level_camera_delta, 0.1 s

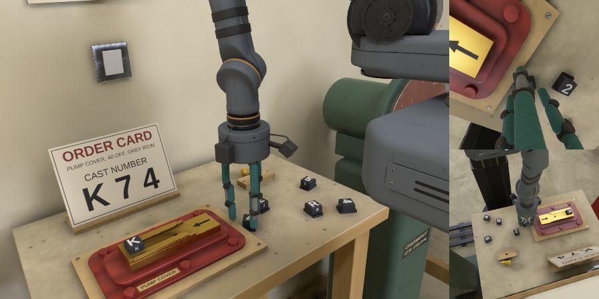R 24 426 665, 0 100 0, -35 0 94, 48. Base. Camera 1318, -2 38 92, 100 6 0

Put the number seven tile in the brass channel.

R499500500500500500476 B500500500
